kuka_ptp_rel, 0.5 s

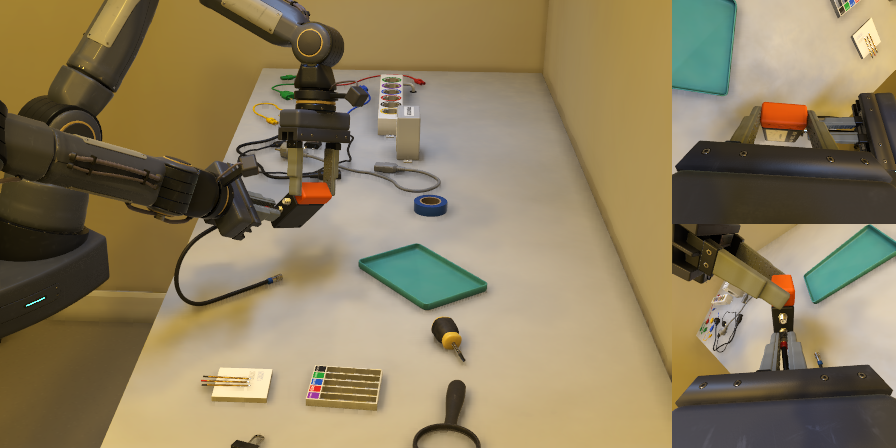R joints -26 72 35 82 33 8 128, 366 376 136, -5 89 -45, 78 -25 -58, 10. L joints 84 21 60 95 -17 63 -29, 403 438 165, 21 -28 -94, -11 -96 26, 59. Torso joints 481. Camera 1526 -701 809, -63 67 -40, 73 69 0

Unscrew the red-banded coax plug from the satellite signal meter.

R: PTP_REL {A1 -12.27, A2 -6.06, A3 -11.82, A4 7.43, A5 -23.59, A6 -19.78, A7 -21.81}
R: GRIP(0.0)
L: PTP_REL {A1 -0.06, A2 0.02, A3 -0.02, A4 -0.02, A5 -0.03, A6 0.01, A7 0.05}
L: GRIP(49.7)
